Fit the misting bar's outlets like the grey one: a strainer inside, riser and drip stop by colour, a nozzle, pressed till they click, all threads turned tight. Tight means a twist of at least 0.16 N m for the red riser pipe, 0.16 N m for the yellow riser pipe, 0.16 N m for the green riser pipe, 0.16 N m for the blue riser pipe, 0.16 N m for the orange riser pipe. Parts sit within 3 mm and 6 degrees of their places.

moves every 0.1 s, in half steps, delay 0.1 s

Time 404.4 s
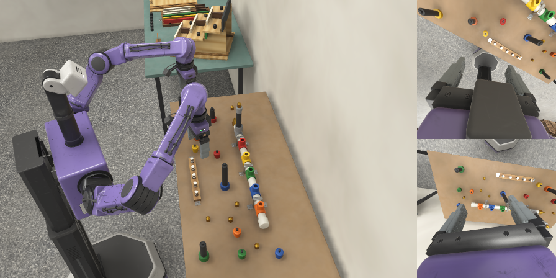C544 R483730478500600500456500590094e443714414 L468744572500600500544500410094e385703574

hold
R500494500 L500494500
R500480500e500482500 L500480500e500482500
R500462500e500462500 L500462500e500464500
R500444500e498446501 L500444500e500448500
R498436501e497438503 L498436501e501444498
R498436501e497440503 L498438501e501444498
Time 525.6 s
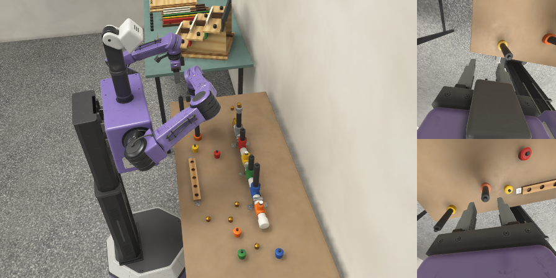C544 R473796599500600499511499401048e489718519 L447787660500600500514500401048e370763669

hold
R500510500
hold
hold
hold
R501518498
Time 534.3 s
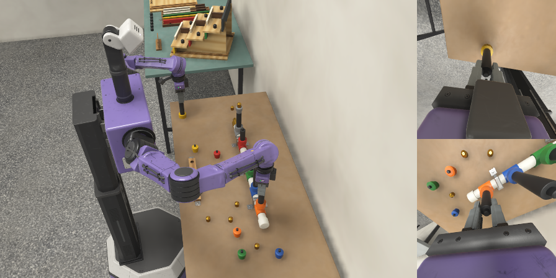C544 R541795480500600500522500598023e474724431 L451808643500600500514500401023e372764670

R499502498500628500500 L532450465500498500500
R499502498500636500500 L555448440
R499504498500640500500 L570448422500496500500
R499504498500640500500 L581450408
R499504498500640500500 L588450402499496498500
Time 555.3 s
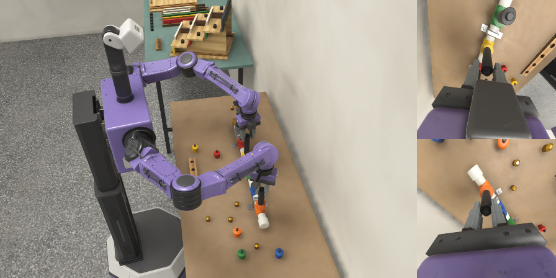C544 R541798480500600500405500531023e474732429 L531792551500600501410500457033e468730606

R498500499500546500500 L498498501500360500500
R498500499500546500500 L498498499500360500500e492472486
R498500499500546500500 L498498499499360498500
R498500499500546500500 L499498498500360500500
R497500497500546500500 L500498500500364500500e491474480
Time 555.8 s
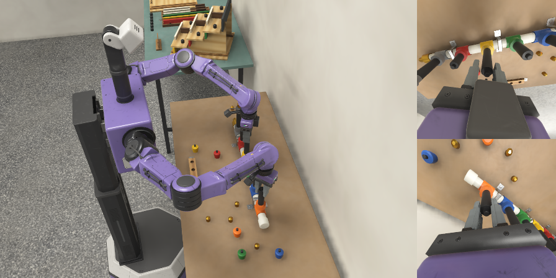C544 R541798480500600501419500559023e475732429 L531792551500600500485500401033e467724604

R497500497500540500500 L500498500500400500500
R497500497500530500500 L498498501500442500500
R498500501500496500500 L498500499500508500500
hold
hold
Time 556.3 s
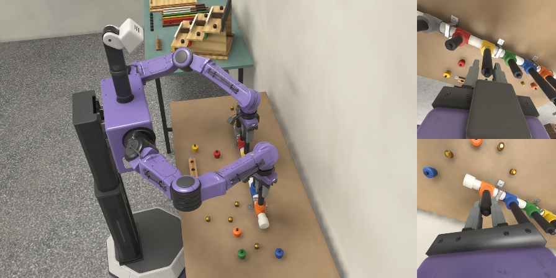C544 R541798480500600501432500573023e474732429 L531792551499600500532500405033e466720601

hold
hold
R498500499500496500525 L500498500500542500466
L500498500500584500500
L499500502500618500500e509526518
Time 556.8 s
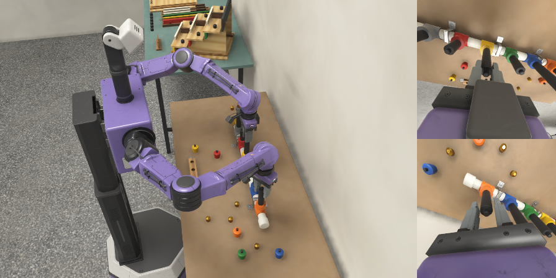C544 R541798480500600501429500570048e475732429 L531792551499600500516500401024e466721601

R501494502 L499500502500630500500
R501478502500500500500 L499500502500634500500
R498458501500500500506 L499500502500636500500e510530516
R487436489 L499500502500636500500
R473424476500492500500 L501500502500636500500
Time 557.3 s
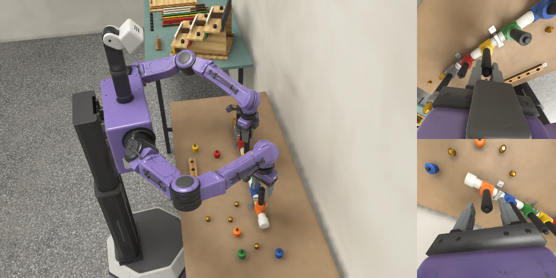C544 R541794480500600501428499570054e474732429 L531792551499600500432500426023e467726604

R459442463500456500500 L501500502500634500500e505532513
R453468456500412500500 L501500502500634500500
R453496456498376501500 L501500504500634500500
R456510460498358501500 L501500504500636500500e504530514
R459514463498352501500 L501500504500636500500
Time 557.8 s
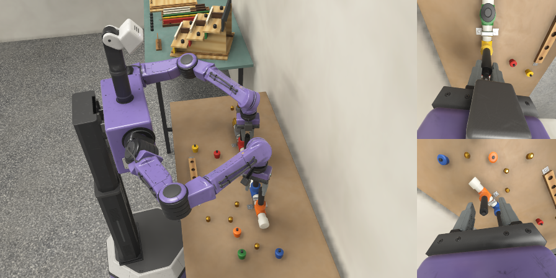C544 R533786472500600501404500530054e466734423 L531792551500600501401500511023e469732607

R462516465498352501500 L501500504500636500500e504534509
R462514465500350500500 L501500502500634500500
R462516465500350500500 L501500502500634500500e503536505
R462516465500350500500 L501500502500634500500
R461520463498354501500 L501500502500632500500
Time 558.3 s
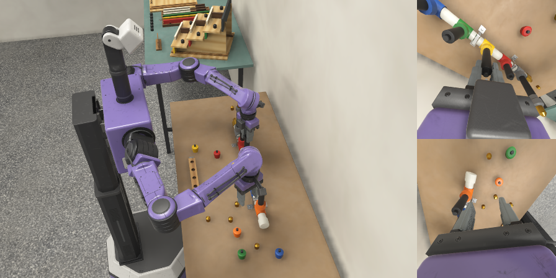C544 R525789465500600501426501433054e457743418 L531792551501600500451500587023e470738608

R459536461498366501500 L501500502500608500500e499524504
R456556460498386501500 L501500502500580500500
R465588468500424500500 L501500502500558500500
R478610479 L501500502500550500500
R489616490500484500500 L501500502500546500500
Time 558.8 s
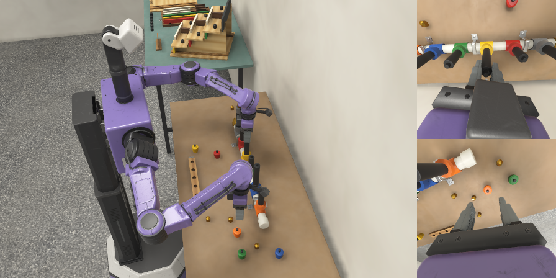C544 R517800457500600500496500400054e447756415 L531792551501600500514500599023e470743609

R495606497 L501500502500546500500e502514499
R498580501 L501500502500544500500
R499556502 L501500502500544500500
R501530502 L501500502500544500500
L501500502500544500500
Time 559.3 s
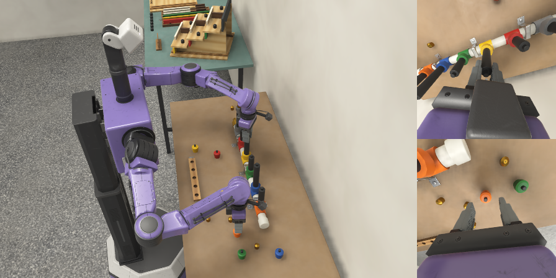C544 R517818456500600500500500400054e443760416 L531792551501600500544500590023e470745609

R500504500 L501500502500536500500
L501500502500528500500
L501500502500522500500
L501500502500500500500
hold
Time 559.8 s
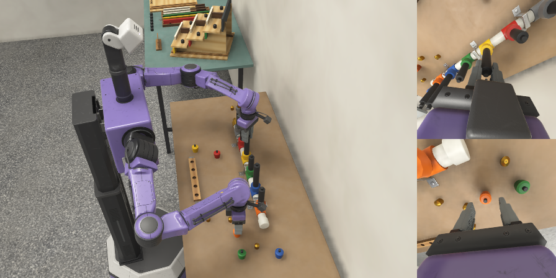C544 R516819456500600500500500400054e443761416 L531792551500600499562500579023e470746609

hold
hold
hold
R501502502 L501500502500496500524
R497516505
R496534507
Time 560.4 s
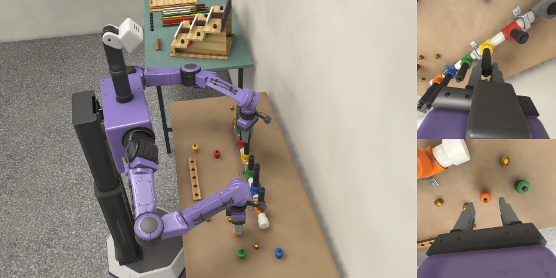C544 R516819456500600500500500400054e443761416 L531792551501600499560500580025e470745609

R495554505
R497566503
R498560501
R498548501
R500528500
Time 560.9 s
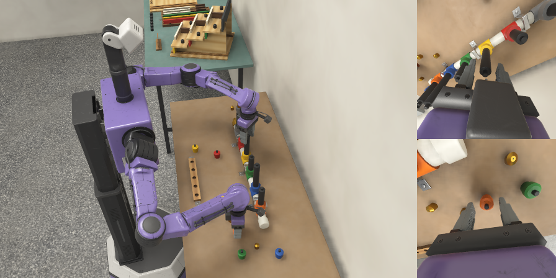C544 R516829457500600500500500400054e444761416 L531792551501600499559500581047e470745609

hold
hold
hold
R498500501500500500460
R498500501500500500460
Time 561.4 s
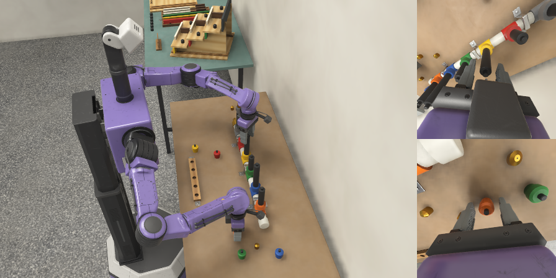C544 R516832457500600500500500400054e444762416 L531792551501600499559500581047e470745609

R498500501498500501460
R500500500498500501490
R500500500500500500490
R500500500500500500490
hold
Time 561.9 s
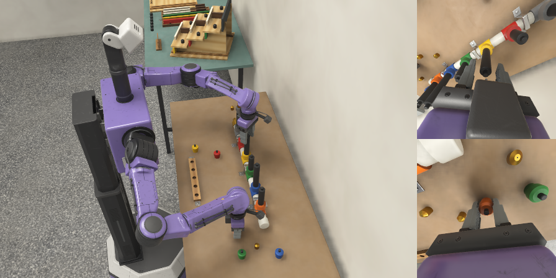C544 R516832457500600500500500400030e444761416 L531792551501600499559500581047e470745609

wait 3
R501482502 L498482501
R501464502 L492464502500494500506
R501436502 L480448509500468500500
R501416502 L463444518500436500500e493456543
R506394509500496500500 L450456523500400500500e490454556
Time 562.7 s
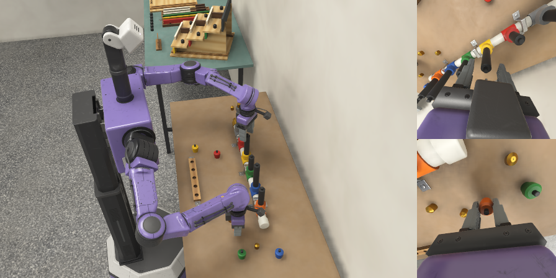C544 R516826457500600500500500400030e444761416 L529787551501600500552500586053e470742610

R517380516500494500500 L443472525500376500500e485450562
R530376529501492502500 L443488525501362502500e480444559
R541380539501492502500 L445496525499356502500e478438551
R552386548501490502500 L446500524499354502500e475438546
R562392556500490500500 L446500524499354502500e473438540
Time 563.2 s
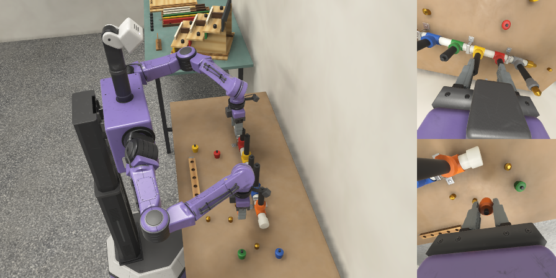C544 R521803462500600500505500400030e449754416 L518782556501600500468500595053e467732621

R568398563500490500500 L448500524501354502500e471436532
R571402566499490498500 L448500524501354502500e468434527
R569408565501492498500 L450500523501354502500e466432521
R563420560501492498500 L450500521498354501500e463432518
R553444550 L452502521500354500500e462432512
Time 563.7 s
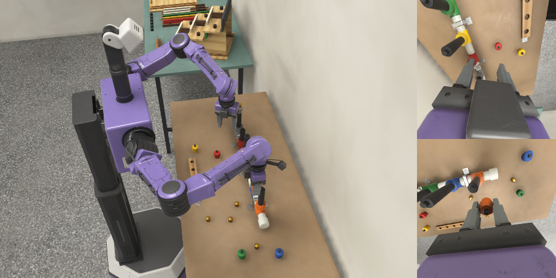C544 R534783474500600499511499401030e466730424 L508782561500600500403500523053e461719628

R539472537500496500500 L452508521500354500500e461434508
R525498523 L454516520499354502500e461436500
R511514512 L457526518499354502500e463440493
R503518503 L467540515498354501500e470448481
R500516500 L474550511500356500500e479456468
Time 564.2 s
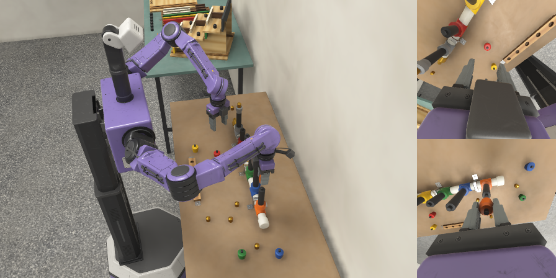C544 R541779480500600499513499401030e473722431 L499785565500600500430500429053e453706630

L485562506500358500500e490464455
L493572504500366500500e500476446
R500502500 L499594502500402500500
L501614502
L500616500
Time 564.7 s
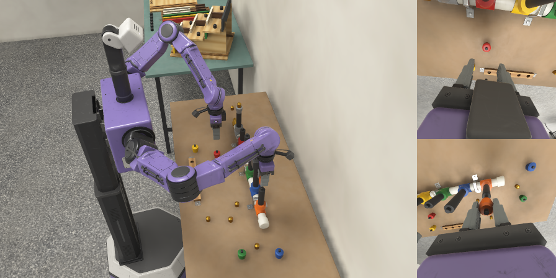C544 R541780480500600499513500401030e473723431 L496800566500600500511500401053e451699621

L500604500e540546477
L498578501
L498552501
L498528501
hold
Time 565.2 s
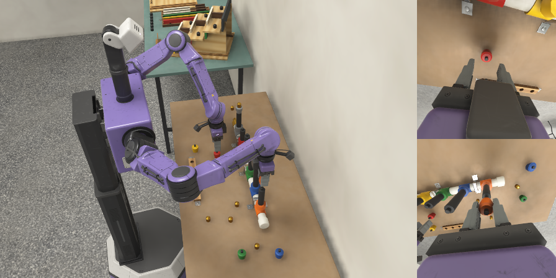C544 R541781480500600499513499401030e473723431 L496818566500600500515500401053e458707616

L500504500
R500500500
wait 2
R500512500 L502516499
R498524499 L504536501
R498532499 L502556501
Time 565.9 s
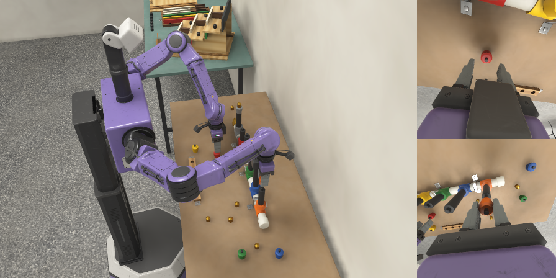C544 R541781480500600499513500401030e473723431 L496819566500600500515500401053e459708615

R500534500 L502566501
R500530500 L500560500e520538489
R500526500 L500546500e517534493
R498522501 L498528501e510520497
R500522500 L498514501500500500460e503508497
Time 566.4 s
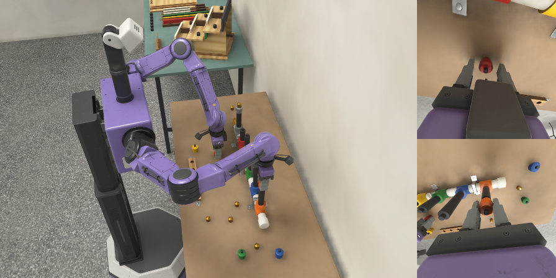C544 R541787480500600500513500401030e474725431 L497830566500600500515500401053e463714613

R500522500 L500504500500500500460
R500522500 L500500500500500500460
R500526500 L502500499500500500490
R500532500501500502500 L502500499500500500490
L504502499500500500490
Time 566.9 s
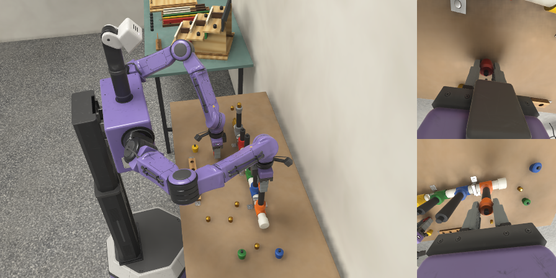C544 R541789480501600499513499401030e474726430 L496832566500600500515500401030e464716612

hold
R499522498
R499514498
R499506498
R500500500
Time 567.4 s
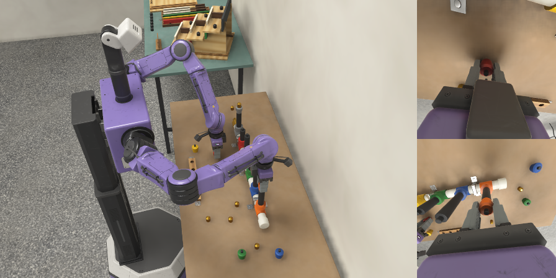C544 R541789480501600500514500401030e474726430 L496832566500600500515500401030e464716612

R500498500
hold
hold
hold
R500498500501500502524 L500482500
L500462500
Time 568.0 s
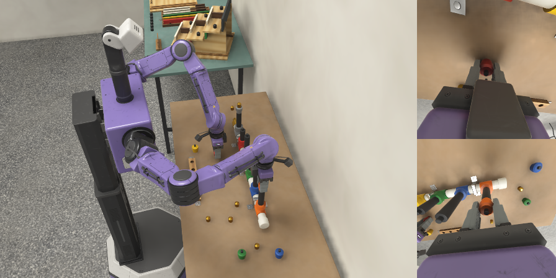C544 R541789480500600500514500401030e473726430 L497832566500600500515500401030e463715612

L502432501
R498496501 L505410503
R498482501 L516388506e466452536
R500462500 L529378509
R500434500 L547376514
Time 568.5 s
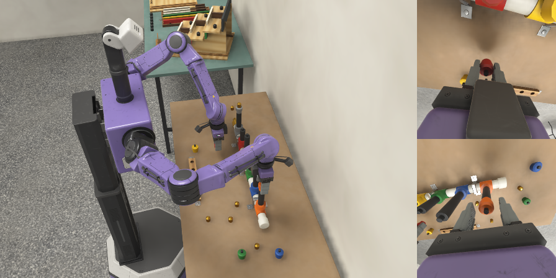C544 R541788480499600500513500401054e474726430 L498816566501600500515500401030e459708615

R502418493 L567382520
R511428464 L585392523501502502500
R521456432 L595402525e504508507
R530500403 L600410527
R535536389 L596420526
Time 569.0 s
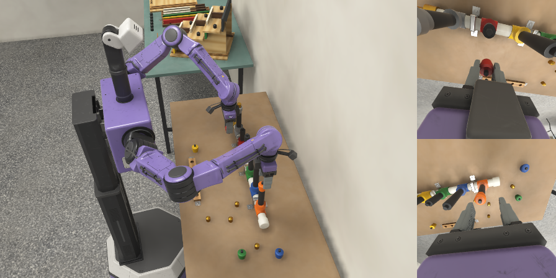C544 R543775474500600500514500401054e472722430 L513793570500600500514500401030e455704620

R535558383 L583444524
R535568383 L565470518
R534570384 L538498511
R534572384498500499500 L520514505
R533578390 L507520502
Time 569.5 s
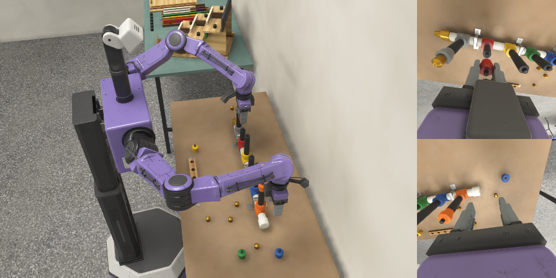C544 R550787451499600501514501401054e470728427 L527785574499600500514500401030e459708617

R531586399 L502516501
R523602424
R516612450
R508608475 L498502501
R504596491
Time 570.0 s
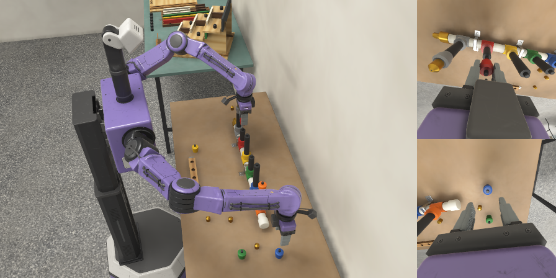C544 R555806434499600500514500401054e473733428 L528788574500600500514500401030e459709617

R499572498
R498550501
R498528501
hold
hold
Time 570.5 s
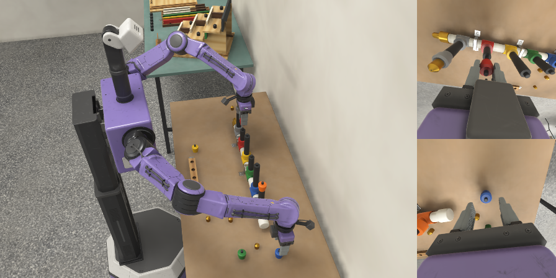C544 R555818433500600500514500401054e476737429 L528788574500600500514500401030e459709617

hold
hold
R499516502 L500512500
R497534503 L499524498
R497556503 L499534498e508518506
R498566501 L499536498
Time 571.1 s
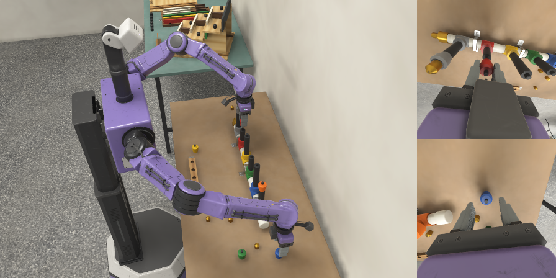C544 R555822433500600500513500401054e476737429 L528790574500600500514500401030e460710617

R500560500 L500532500
R501546502 L500526500
R500528500 L498522501
R498514501500500500460 L498524501
R500504500500500500460 L500522500
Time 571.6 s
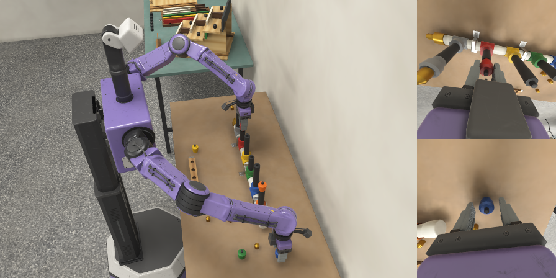C544 R555832433500600500513500401054e479741432 L527796574500600500514500401030e461713617

R500500500500500500460 L500520500
R500500500500500500490 L500526500
R502502501500500500490 L500532500
R502502501500500500490
hold
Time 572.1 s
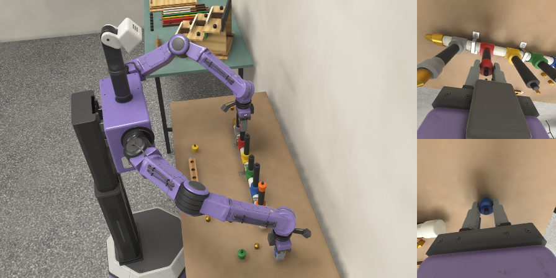C544 R554832433500600500513500401030e479741432 L528797574501600500514500401030e462713617

L500522500
L500514500
L500506500
R504502501 L500500500
L500498500
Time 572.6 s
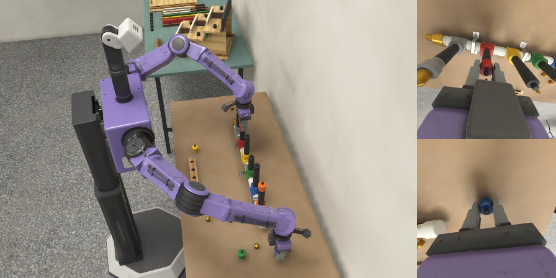C544 R554832433500600500513500401030e479741431 L528797574501600500514500401030e461713617

hold
hold
hold
R500482500 L500498500498500501524
R500460500
R500428500
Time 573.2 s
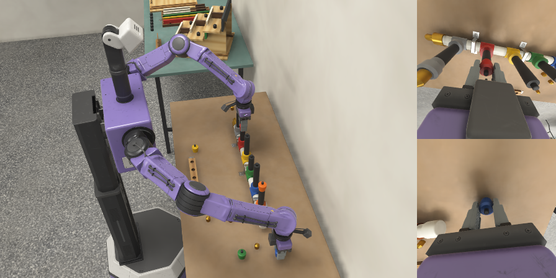C544 R555831433500600500513500401030e479741431 L528797574500600500514500401030e461712617

R500402500 L500494500
R500378500 L500480500
R499364502 L496462501
R496356509 L484442502
R495354520 L465432501e472458518
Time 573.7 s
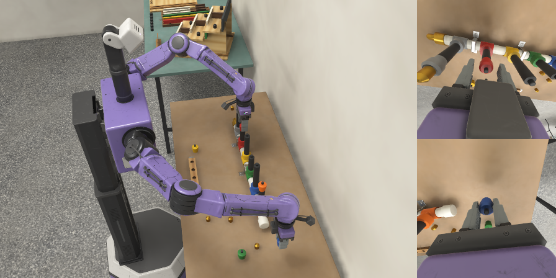C544 R555809433501600500513500401030e474735428 L528793574500600500514500401054e461711617

R489364544 L433460503500494500500e461450531
R481378569 L402502505501486502500e454450539
R475402600 L382540506501476502500e453452535
R469422620 L374558508501470502500e456456528
R466442631 L372564507500466500500e457458518
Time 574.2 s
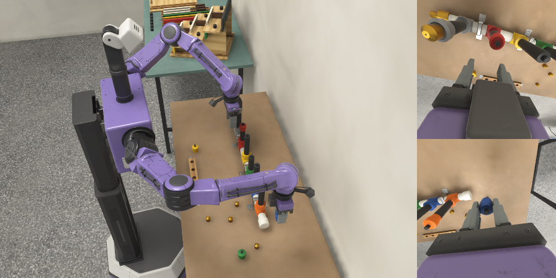C544 R552784445500600500513500401030e470728427 L512790575500600500522500403054e453702623

R465452635 L373566506500464500500e460460506
R466456637 L373566504500464500500e465462495
R466456639 L373566506501464502500
R467458641 L373566506501466502500
R465460642 L380566507501470502500
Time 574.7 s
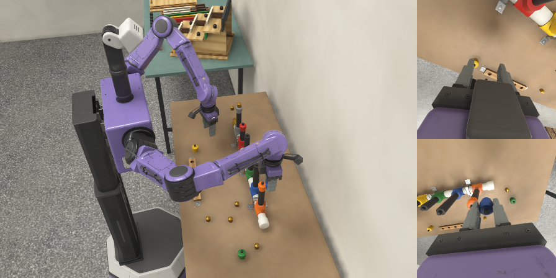C544 R545774472500600499513499401030e472722431 L486803576501600500546500411054e445694624

R466460637 L402566505
R468462630 L429564504499490502500e510498458
R474476612 L459554502e519510468
R480494590 L482542501e521514478
R486514557 L494526502500500500500e515510486
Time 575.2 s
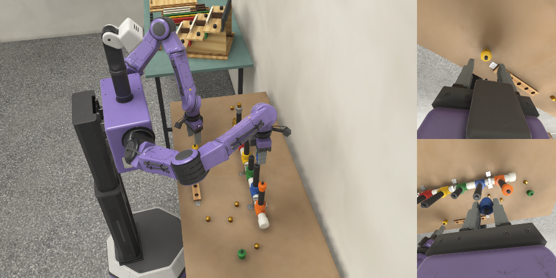C544 R539767498500600499513499401030e478714440 L470816577500600500555500417054e444690615

R493524529
R496524509
R500518500
R500510500
L500500500
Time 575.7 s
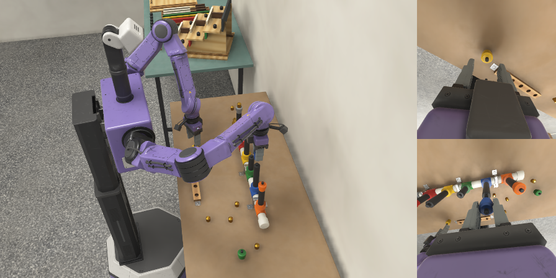C544 R537771503500600500513500401030e480714443 L470818577500600500555500417054e446691613

hold
hold
hold
R500512500 L502518499
R498524501 L502536501
R500534500 L503558503
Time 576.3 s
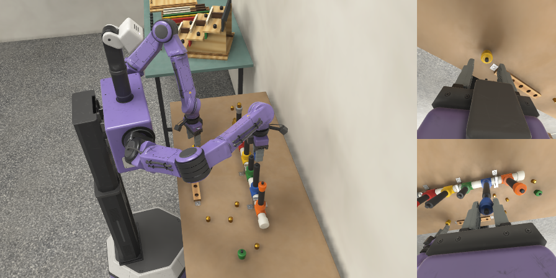C544 R537772504500600500513500401030e480714443 L470820577500600500555500417054e446692613

R499534498 L502566501
R500530500 L502560499
R500526500 L500546500
R498522501 L500528500
R498522501 L499514502500500500460
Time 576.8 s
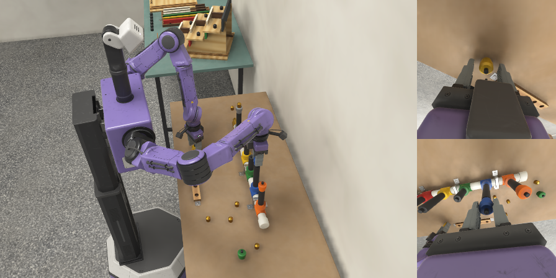C544 R538778504500600500513500401030e481717442 L470831577500600500555500417054e453698604

R500522500 L498504501500500500460
R500522500 L500500500500500500460
R500528500 L500500500500500500490
R500532500 L502500499500500500490
R500534500 L504502499500500500490
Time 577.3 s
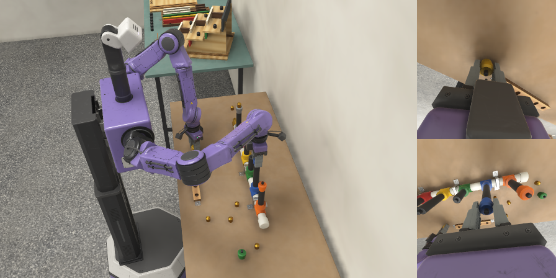C544 R537780504501600500513500401030e481717442 L470832577500600500555500417030e454699603

R500530500
R500524500
R500514500 L504500501
R500506500
R500500500
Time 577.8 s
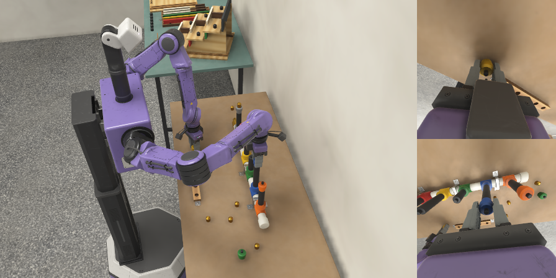C544 R537780504501600500513500401030e481717442 L470832577500600500555500417030e454699602

R500498500
hold
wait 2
R500498500501500502524 L502482499e493492522
L508464498500502500500
L528440489500506500500
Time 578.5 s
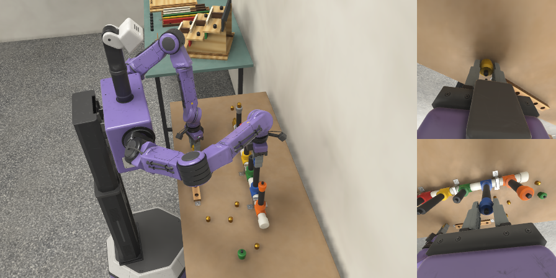C544 R537780504501600500514500401042e481717442 L470831577500600500555500417030e454698603

R498496501 L551426480500510500500
R498482501 L574414468500514500500
R500462500 L589408462500518500500
R499434498 L598404458500520500500e502510541
R498416492e488476501 L602402457500522500500
